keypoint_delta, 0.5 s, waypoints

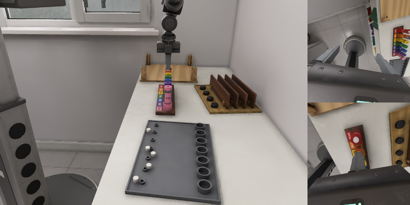R 71 331 1132, 1 100 0, 100 -1 -6, 0. L -299 55 1277, 0 100 0, 85 0 -52, 110. Camera 473, 0 42 91, 100 0 0

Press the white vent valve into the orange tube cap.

R500483488498500499498500499 L504500502500501500500501500
